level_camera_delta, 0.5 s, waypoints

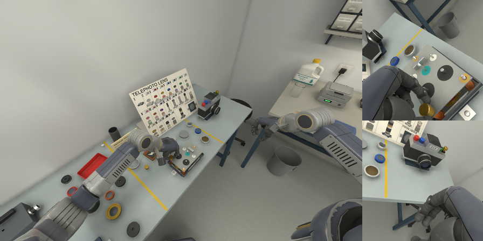R 344 509 411, 0 100 0, -28 0 96, 21, tips 14 29 124, 23 64 125, 7 65 125, -10 40 66, -21 39 60. L -48 628 375, 0 100 0, -81 0 -59, 6, tips 10 -31 125, 22 -60 125, 7 -44 71, -10 -41 65, -22 -40 57. Base. Camera 701, 0 71 71, 100 0 0

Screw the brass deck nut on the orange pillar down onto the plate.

R500500500t500500500i500500501m500500500r500500500l500501499 L500500501500500500496t490497499i509501500m500500499r500500500l500500500
